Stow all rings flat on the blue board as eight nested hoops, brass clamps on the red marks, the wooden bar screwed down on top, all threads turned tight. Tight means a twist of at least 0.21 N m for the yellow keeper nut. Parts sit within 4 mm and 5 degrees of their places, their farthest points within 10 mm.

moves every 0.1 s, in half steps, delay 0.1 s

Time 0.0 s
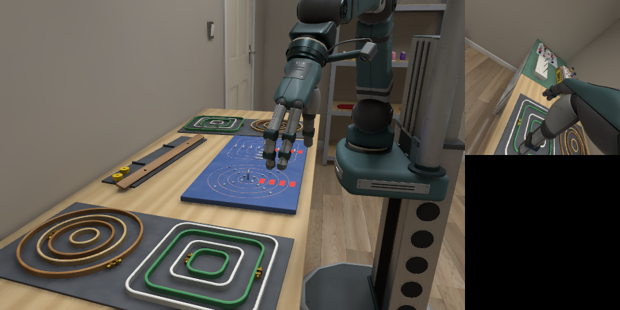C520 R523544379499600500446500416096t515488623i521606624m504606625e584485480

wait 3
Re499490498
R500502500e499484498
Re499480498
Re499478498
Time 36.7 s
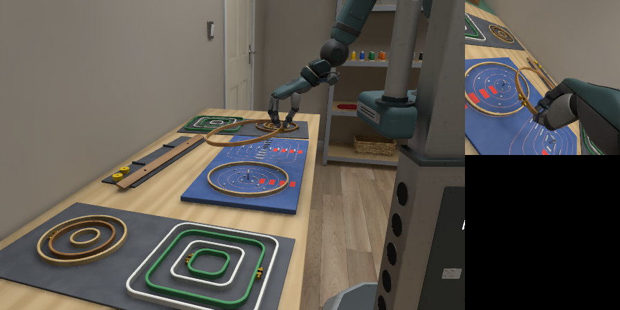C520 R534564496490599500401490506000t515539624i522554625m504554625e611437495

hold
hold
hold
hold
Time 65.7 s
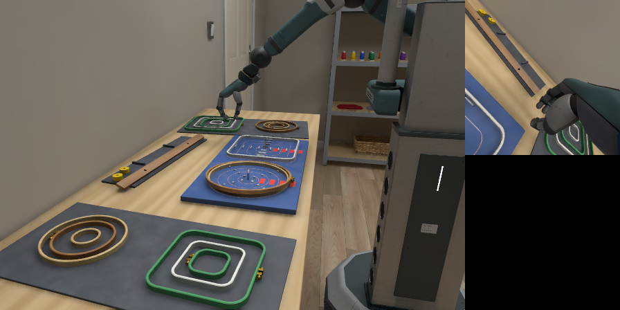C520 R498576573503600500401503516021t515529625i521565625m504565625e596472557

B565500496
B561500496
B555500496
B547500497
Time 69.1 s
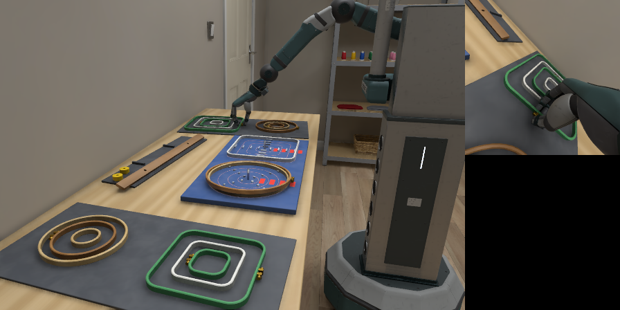C520 R508594616501600499402501517011t515533625i522558626m504558626e601483604

Rt502516495i499493497m500498498
Rt502519494i499489496m500495498
Rt502517494
R503502501500500500500
R503492501501500502500
R504478500500500506500
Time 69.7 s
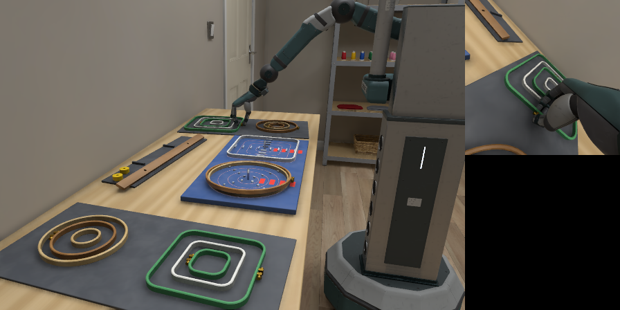C520 R508595616501600499402501517008t515536624i521559626m504559625e601483604

R502460499501500508500
R502444499500500506500
R500422500501500504500t501515495m501494497
R503406501501500504500
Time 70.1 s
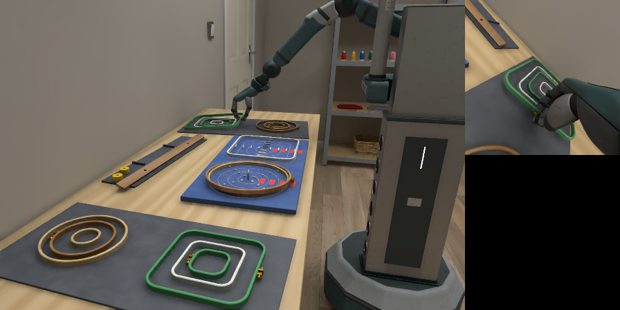C520 R508587616497600500402497518008t515537624i521559626m503560626e604477604

R506408500500500506500
R515424501
R535450502501502502500
R558472501
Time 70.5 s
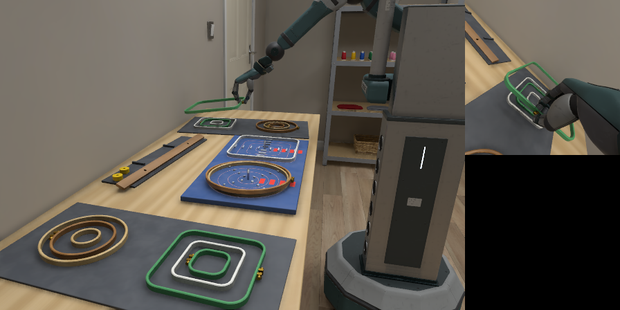C520 R509571616493600500402493518008t514537624i521559626m504560626e612465603

R582488501500502500500
R598494498500502500500
R606496497500504500500
R608496497
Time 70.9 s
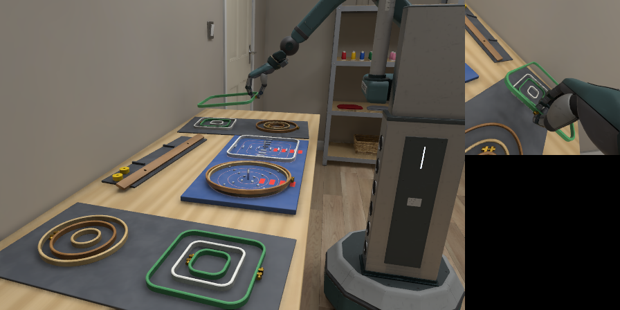C520 R523565616493600501402493519008t514537624i521559626m504559626e622454602

R608498497500504500500
R608498497
R607498495501504497500
R607496493
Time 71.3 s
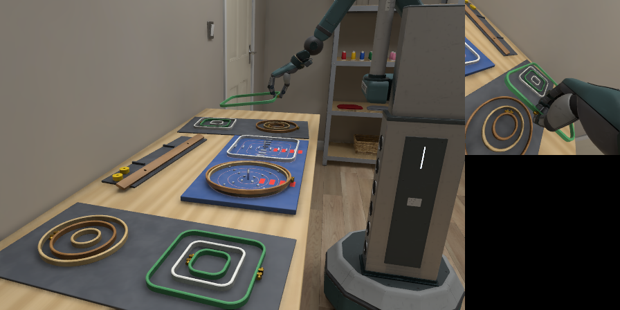C520 R549564616492600501403492522007t514537624i521559626m504559625e635444601

R601496491499504498500
R591498492
R567500496t504514495i499487495m500493497
R542500497500500500500
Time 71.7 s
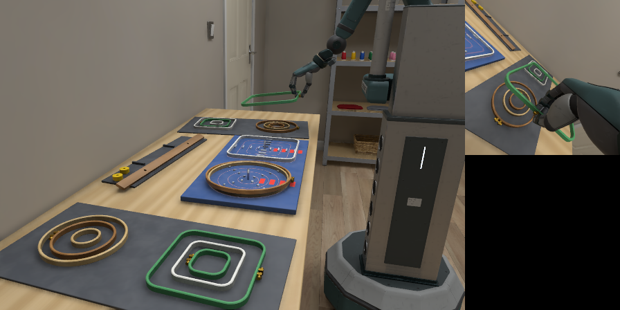C520 R569564614493600501403492525007t514537624i521559626m504559625e647438599

R519500499500500500500
hold
hold
hold
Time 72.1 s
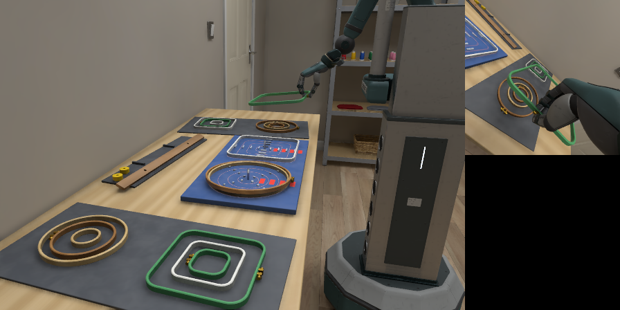C520 R576564614493600502404492525007t515536624i521559626m504558625e651437598

R500498500500500500500
hold
hold
R500500500
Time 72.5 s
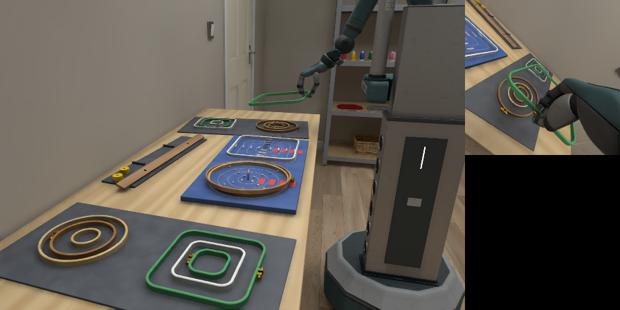C520 R576564614493600502403493525007t515536624i521559626m504558625e651437598

hold
B494500500
B484500500
B472500500
Rt501514495m500495497 B462500500
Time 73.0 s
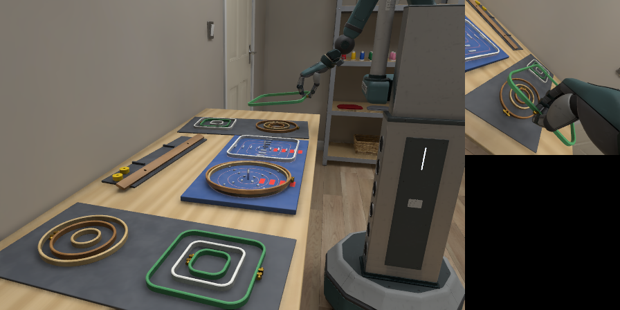C520 R575564610493600502404493525007t515536624i521559626m504558625e650437595

B453500500
B445500500
B439500500
B435500500
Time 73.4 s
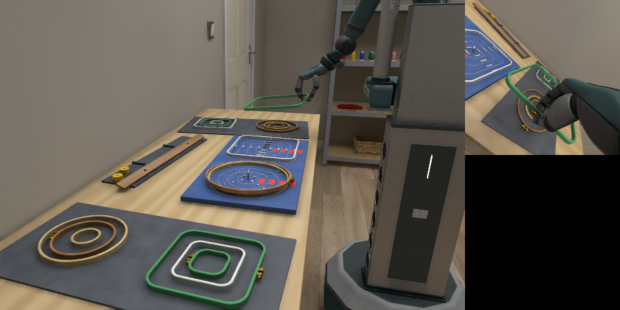C520 R570564589493600502404493525007t514536624i521559626m504558625e645437577

B434500500
B433500500
B435500500
B439500500
